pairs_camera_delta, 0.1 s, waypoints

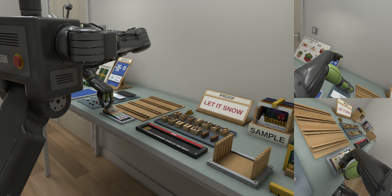R -199 36 1095, -3 96 29, 96 10 -25, 7, tips 15 36 124, 24 57 125, 6 57 125, -10 41 58, -21 41 52. L -264 -330 1220, 84 49 24, -7 53 -84, 96, tips 15 12 123, 21 -106 124, 4 -106 125, -13 -107 122, -28 -104 102. Base. Camera 1229, 4 -95 -30

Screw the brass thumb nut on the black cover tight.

R: position x=+0 y=+0 z=+0 rotation rx=-1.4 ry=+40.1 rz=+12.5 grip=-7 thumb thumb_x=+1 thumb_y=+11 thumb_z=-3 index index_x=-2 index_y=-6 index_z=-2 middle middle_x=-1 middle_y=-6 middle_z=-3 ring ring_x=-1 ring_y=+1 ring_z=-1 little little_x=+0 little_y=+1 little_z=-2 | L: position x=+1 y=+0 z=-1 rotation rx=+0.1 ry=+0.0 rz=+0.1 | base forward=+1 left=+0 turn_left=+0.0
